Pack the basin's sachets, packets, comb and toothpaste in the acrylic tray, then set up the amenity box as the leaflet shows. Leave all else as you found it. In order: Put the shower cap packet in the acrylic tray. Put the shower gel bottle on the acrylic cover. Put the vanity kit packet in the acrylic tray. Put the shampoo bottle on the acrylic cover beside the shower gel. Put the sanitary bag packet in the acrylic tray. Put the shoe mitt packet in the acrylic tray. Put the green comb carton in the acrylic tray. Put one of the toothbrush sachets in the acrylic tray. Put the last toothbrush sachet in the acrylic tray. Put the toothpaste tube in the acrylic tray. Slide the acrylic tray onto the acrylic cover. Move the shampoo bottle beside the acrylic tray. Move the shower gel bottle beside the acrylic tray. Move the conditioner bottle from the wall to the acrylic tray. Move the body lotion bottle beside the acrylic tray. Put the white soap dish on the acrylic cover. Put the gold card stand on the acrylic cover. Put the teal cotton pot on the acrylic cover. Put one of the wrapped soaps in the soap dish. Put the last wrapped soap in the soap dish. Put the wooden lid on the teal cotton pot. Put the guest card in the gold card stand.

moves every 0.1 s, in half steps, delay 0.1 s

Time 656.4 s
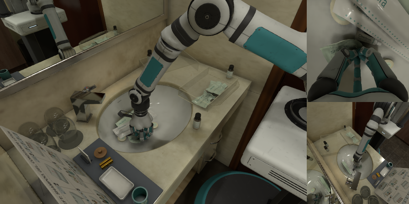C543 R481685397497600492593506536004t500493645i510497647m506508647r491509646l490497646e536539379

Rm494493495
Ri491503495r506494496l506502497
Rt500503498
Ri492503495m495494496r506495496l505501497
Rr505495496
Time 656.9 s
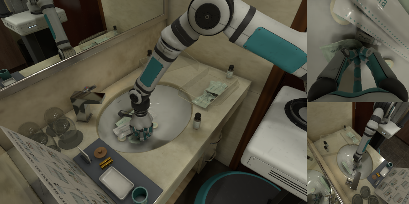C543 R481685397497600492593506536005t500493645i510496647m506508647r491510647l490497646e536539379

Rt500503499i492503496
Rt500503498i491503495r506494496l506502497
Rt500504498m494493495
hold
hold
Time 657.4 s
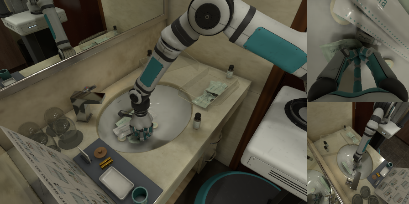C543 R481685397497600492593506536005t500492645i510496647m506508647r491510647l490497646e536539379

R504482499m495493495
R506462500t500503499i492502496r505495497l505501497
R513452502m497495497r504496497
R520452503t500502499i492502496l504501498
R523458501i493502496m498496498r502498498l503501498
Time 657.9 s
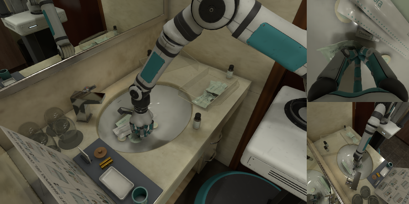C543 R483678397497600492593506536002t500493646i511497647m505507646r493508646l490497646e540531378

R523466501t500501500i494502497m499497499r502499499l502500499
R515480502i495502497m499498499r501499499
Rr501499499l502500499
Rt500501499i495502497m499498499l502500499
Ri495502498
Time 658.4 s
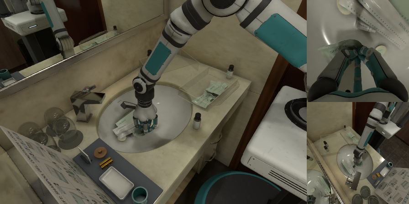C543 R486673397497600492593506536003t500492646i511496648m505508646r492510646l489497646e542527378

Rr501499500l501500500
Rt500501500m500498499
Rt500501500
Ri496501498
Rm500499500
